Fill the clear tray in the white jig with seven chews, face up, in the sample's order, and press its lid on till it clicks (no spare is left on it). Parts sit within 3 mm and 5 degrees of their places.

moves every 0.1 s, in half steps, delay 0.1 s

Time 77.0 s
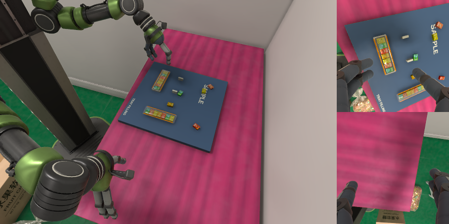C555 R471643284516599496492497400126t500425646i512574647m488574647e389592318 L498640418525597495574477436070t500544644i512457645m488458645e386607437

hold
hold
hold
hold
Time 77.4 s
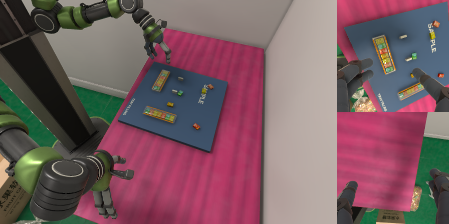C555 R470643284516599496492497400126t500425646i512574647m488574647e389592318 L498639418526596495572477435070t500544644i512457645m488458645e386607436

hold
L499500502
hold
hold
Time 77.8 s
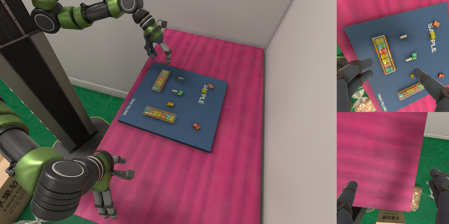C555 R471643284516599496492497400126t500425646i512574647m488574647e389592318 L498639418526596495572477435070t500544644i512457645m488458645e386607436

L499500502
